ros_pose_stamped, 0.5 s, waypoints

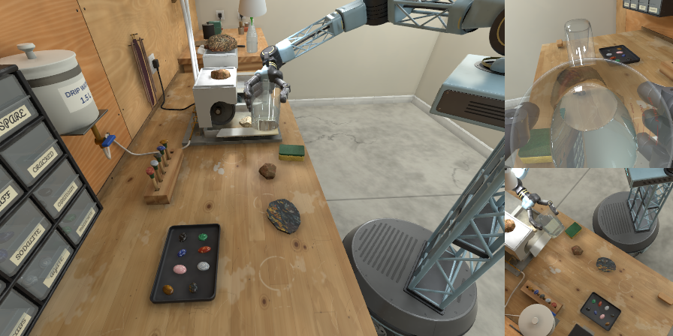R 666 309 164, -56 79 -27, 83 54 -14, 106, tips 0 -63 176, 30 57 178, 0 66 178, -30 62 178. Camera 111 973 530, 54 -56 -63, -73 -68 -2
pose: {position: {x: 0.6664, y: 0.3092, z: 0.1643}, orientation: {x: -0.416, y: -0.678, z: -0.238, w: 0.557}}
gripper: {position: 0.1060}
thumb: {thumb_x: 0.0000, thumb_y: -0.0630, thumb_z: 0.1757}
index: {index_x: 0.0303, index_y: 0.0571, index_z: 0.1780}
middle: {middle_x: 0.0000, middle_y: 0.0664, middle_z: 0.1781}
ring: {ring_x: -0.0303, ring_y: 0.0622, ring_z: 0.1780}

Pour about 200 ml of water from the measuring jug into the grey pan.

pose: {position: {x: 0.6688, y: 0.3056, z: 0.1580}, orientation: {x: -0.398, y: -0.643, z: -0.253, w: 0.604}}
gripper: {position: 0.0914}
thumb: {thumb_x: 0.0000, thumb_y: -0.0406, thumb_z: 0.1750}
index: {index_x: 0.0303, index_y: 0.0432, index_z: 0.1772}
middle: {middle_x: 0.0000, middle_y: 0.0527, middle_z: 0.1791}
ring: {ring_x: -0.0303, ring_y: 0.0481, ring_z: 0.1781}
